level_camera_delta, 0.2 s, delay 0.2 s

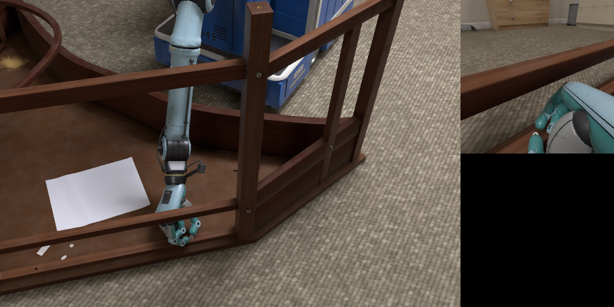R -85 1247 855, 46 83 -32, -57 0 -82, 3, tips 20 41 128, 21 72 130, 8 52 88, -12 48 78, -25 46 71. Camera 1287, 2 72 69, 100 -2 0

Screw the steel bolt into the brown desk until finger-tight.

R500500501500498499497t500503500i500496500m500500501r500500500l501500500
